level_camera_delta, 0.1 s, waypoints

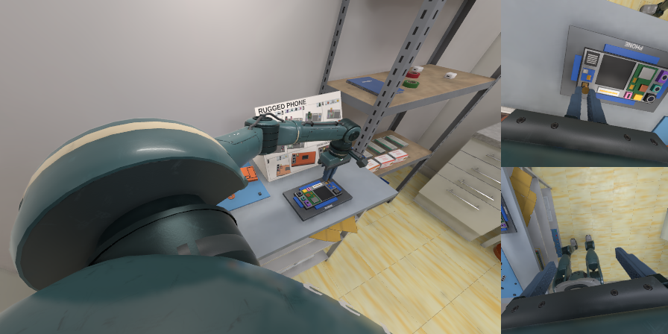R 322 193 -36, 0 100 0, 53 0 -85, 110. L 303 512 494, 0 100 0, -91 0 -42, 12. Base. Head 58 43. Camera 563, 0 68 73, 100 0 0

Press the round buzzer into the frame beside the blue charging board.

L500511501500500500488 B500500500 E498500
